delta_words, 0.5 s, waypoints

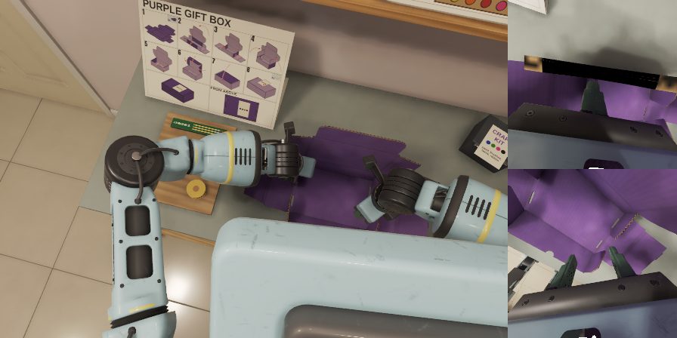R 289 843 186, 3 100 8, 81 -7 58, 60. L 124 899 308, 28 93 26, 93 -20 -30, 0. Base. Camera 977, 0 95 32, 100 0 0

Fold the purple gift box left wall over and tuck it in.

R right 25 down 5 near 30 tipaway 2 ccw 36 tipright 2 L right 1 down 9 near 2 tipnear 1 B500500500
